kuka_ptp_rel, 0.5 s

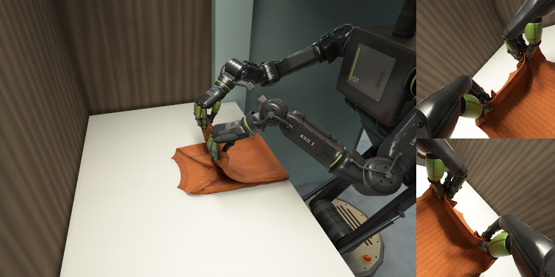R joints 55 23 -43 89 36 -67 20, 633 -91 258, 22 9 -97, 90 36 24, 0, tips 16 37 125, 22 51 126, 9 53 127, -11 42 119, -27 49 109. L joints 57 22 -47 88 35 -67 24, 631 70 259, 22 -9 -97, -90 36 -24, 0, tips 15 -36 126, 22 -51 126, 2 -50 126, -11 -44 119, -27 -49 110. Torso joints 403. Base. Camera 814 710 800, -19 -78 -59, -97 24 -1

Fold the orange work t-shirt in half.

R: PTP_REL {A1 2.33, A2 -5.37, A3 -1.80, A4 -16.81, A5 1.81, A6 6.52, A7 -7.25}
R: GRIP(0.0)
L: PTP_REL {A1 1.70, A2 -5.33, A3 -1.41, A4 -16.64, A5 2.00, A6 7.28, A7 -7.13}
